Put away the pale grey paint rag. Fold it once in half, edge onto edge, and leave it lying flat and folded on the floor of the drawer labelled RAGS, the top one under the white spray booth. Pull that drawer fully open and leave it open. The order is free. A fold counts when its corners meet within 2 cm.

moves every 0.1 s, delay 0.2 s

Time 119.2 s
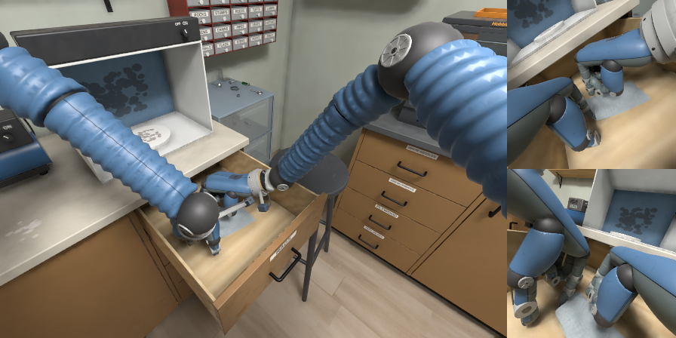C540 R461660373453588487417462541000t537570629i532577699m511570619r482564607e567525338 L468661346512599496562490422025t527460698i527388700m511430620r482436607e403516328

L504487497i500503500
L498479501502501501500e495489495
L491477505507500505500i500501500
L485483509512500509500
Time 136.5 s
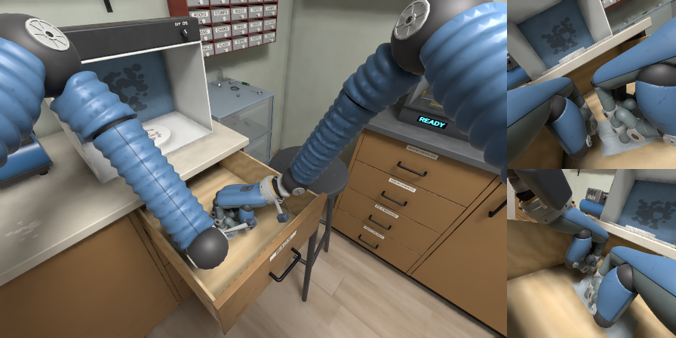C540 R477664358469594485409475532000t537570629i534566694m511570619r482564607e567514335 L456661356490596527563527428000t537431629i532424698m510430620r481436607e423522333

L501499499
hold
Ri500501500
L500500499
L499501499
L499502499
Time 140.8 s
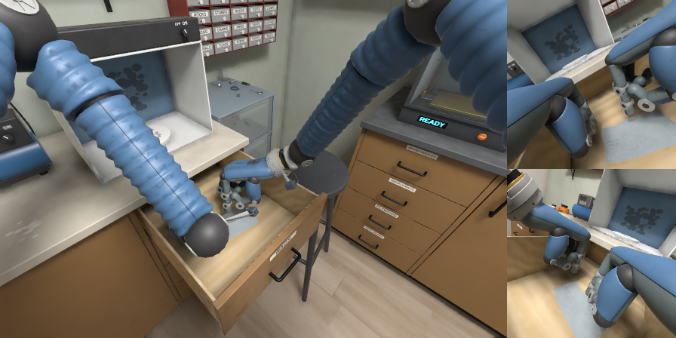C540 R482649372469594485409475532000t537570629i532577699m511570619r482564607e565504331 L457650357490596527563527428000t537430629i532422699m510430620r481436607e422512330

R506456504e499474487 L502460498e485471487
R508449507e496470484 L503452497e482465483
R510445509e496469482 L503447497
R513443513e496471482 L503444497
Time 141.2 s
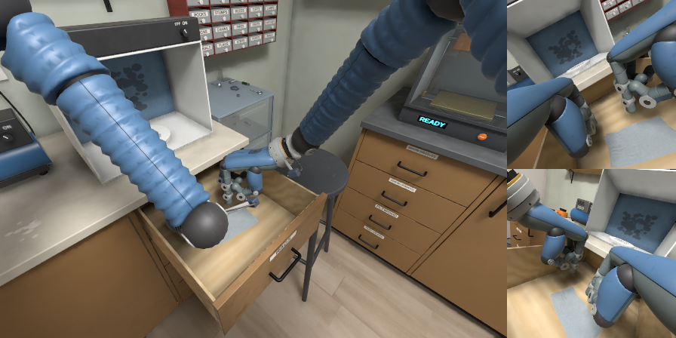C540 R484638373469594485409475533000t537570629i532577699m511570619r482564607e566497327 L457640356490596527563527427000t537430629i532422699m510430620r481436607e419505327

R516445516e497475484 L503444497
R518449518e497481487 L503447497
R518454518e498486490 L503452497
R516461516e499491493 L502459498
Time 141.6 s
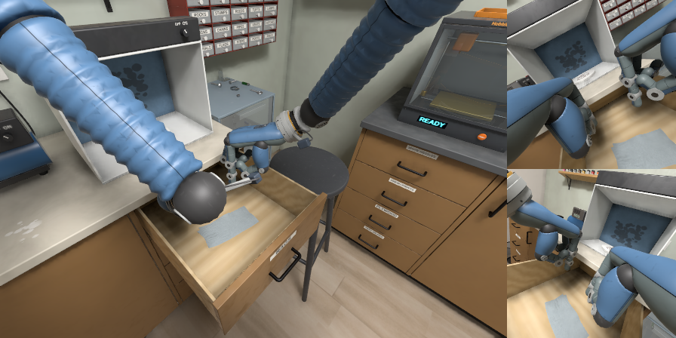C540 R488619379469594485409475533000t537570629i532577699m511570619r482564607e567484320 L458621355490596527563527427000t537430629i532422699m510430620r481436607e413491319

R514467513 L502465498
R511474510 L502472499
R508480508 L502479498
R505488504 L501487499
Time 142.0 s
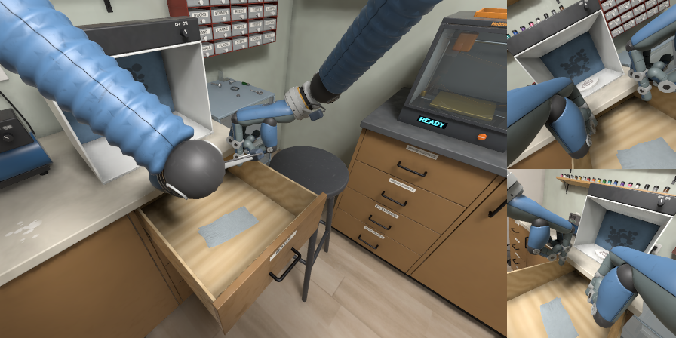C540 R494606384469594485409475532000t537570629i532577699m511570619r482564607e567478316 L459607355490596527563527427000t537430629i532422699m510430620r481436607e408480311

hold
hold
hold
hold
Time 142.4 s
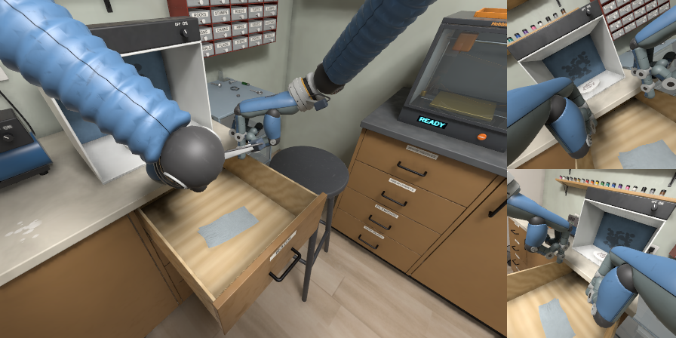C540 R495602386469594485409475532000t537570629i532577699m511570619r482564607e567476314 L459603355490596527563527427000t537430629i532422699m510430620r481436607e406477307

Ri500501500
Rt500502508i499513504m499500507r500500501
Rt496488546i496541507m498507534r500497520
Rt492450568i498565505m496542567r497517560
Rt491420554i504565498m497580568r495574583
Rt494431522m498584540r495600561
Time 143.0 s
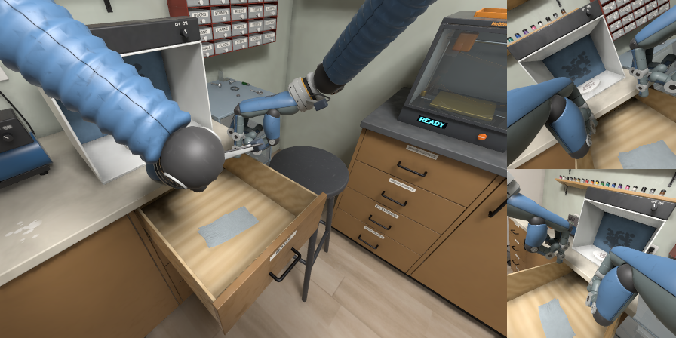C540 R495602386469594485409475532000t535567660i529605705m510572644r482561620e567476314 L459603355490596527563527428000t537430629i532422699m510430620r481436607e407477307

Ri503521496m500545511r500571524
Rt499484497i504514497m500523500r502530500
Rm500511500r501515498
hold
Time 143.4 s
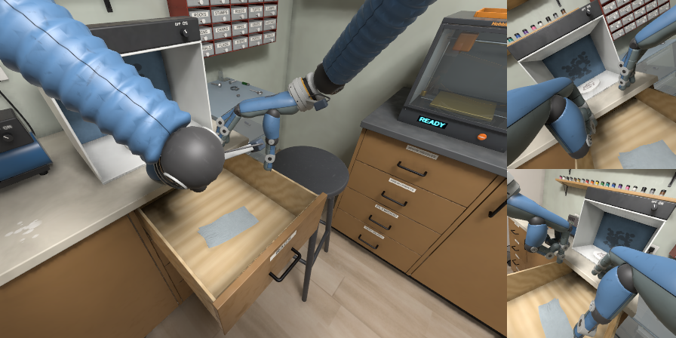C540 R495602386469594485409475532144t527489698i534660700m507658700r478655696e567476314 L459603355490596527563527428000t537430629i532422699m510430620r481436607e407477307

L501498499
Rt500499500r500502499 Lt499500508i499489503m500500505
Lt497510542i498470506m499496528r500502517
Lt493546567i501433505m497466563r498487555
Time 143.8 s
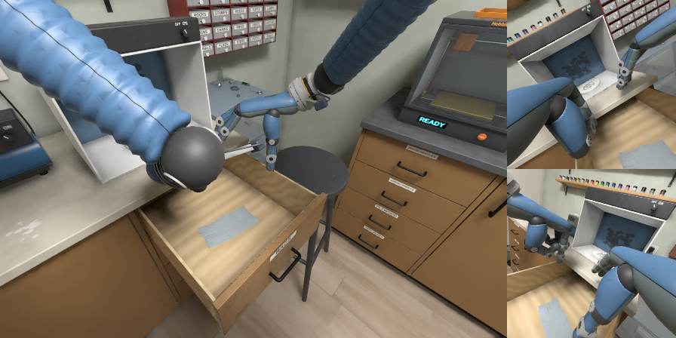C540 R495602386469594485409475532154t527483696i537664699m507668700r478668694e567476314 L459603355490596527563527428000t537430629i531422699m510430620r481436607e407477307

Lt492574556i504432500m497427570r496433583
Lt493575524i507442494m498412546r497410565
Lt497542502m500437515r499422527
Lt499516497i503486496m500471500r501466502
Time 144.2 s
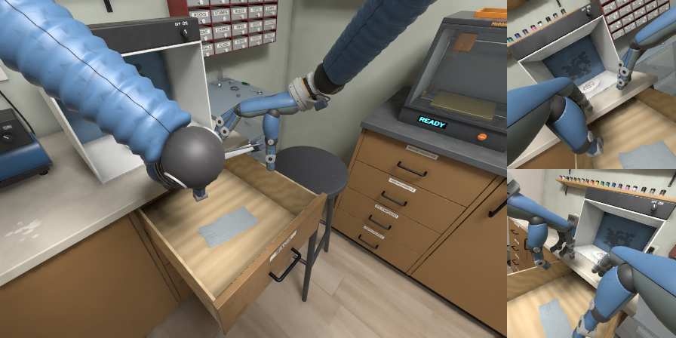C540 R495602386469594485409475532154t526483696i537665699m507668700r478669694e567476314 L459603355490596527563527428096t529487699i533353704m507378695r478398685e407477307

Lt500506498r500481497
Li500497499m500497499r500487498
hold
hold
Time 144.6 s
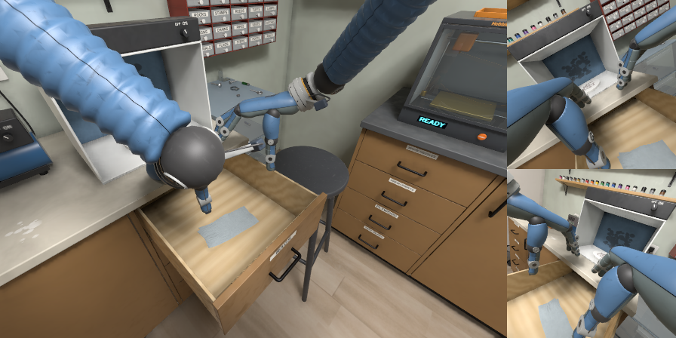C540 R495602386469594485409475532154t526483696i537665699m507668700r478669694e567476314 L459603355490596527563527427154t527516697i537335699m507333700r478338694e407477307

hold
hold
hold
hold
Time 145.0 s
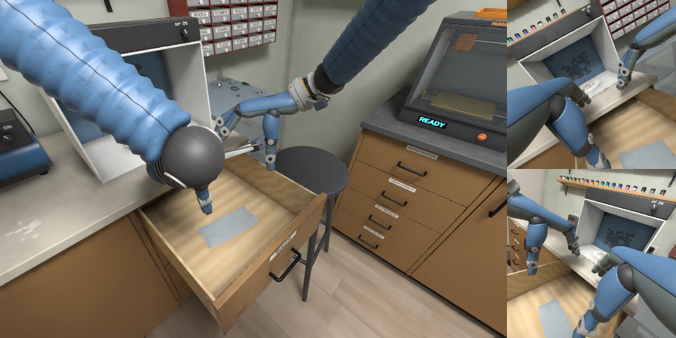C540 R495602386469594485409475532154t526483696i537665699m507668700r478669694e567476314 L459603355490596527563527428154t527518696i537334699m507332699r478332694e407477307

hold
hold
hold
hold
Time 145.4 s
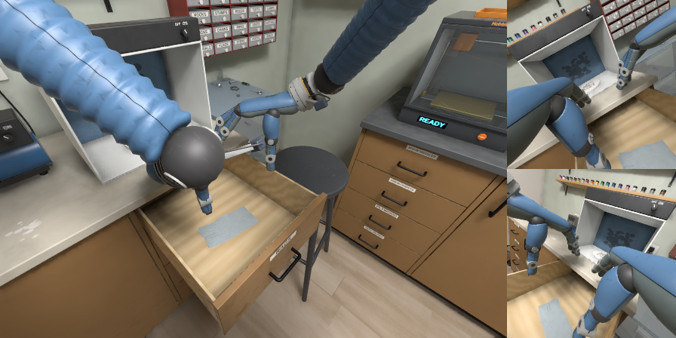C540 R495602386469594485409475532154t526483696i537665699m507668700r478669694e567476314 L459603355490596527563527428154t527518696i537334699m507332699r478332694e407477307

done
